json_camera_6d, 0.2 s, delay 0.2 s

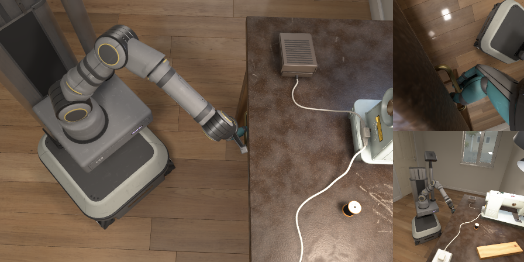R 154 -4 1150, 80 -19 57, -50 31 81, 12, tips 13 26 104, 18 51 106, 4 51 106. Camera 1087, 0 -38 -92
{"arm": {"position": [0.154, -0.004, 1.150], "rotation": [0.329, 0.932, -0.155, -0.502, 0.311, 0.807], "gripper": 0.012, "thumb": [0.013, 0.026, 0.104], "index": [0.018, 0.051, 0.106], "middle": [0.004, 0.051, 0.106]}}

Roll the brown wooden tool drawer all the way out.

{"arm": {"position": [0.154, -0.004, 1.150], "rotation": [0.329, 0.932, -0.155, -0.502, 0.311, 0.807], "gripper": 0.000, "thumb": [0.013, 0.031, 0.104], "index": [0.018, 0.043, 0.105], "middle": [0.004, 0.043, 0.105]}}
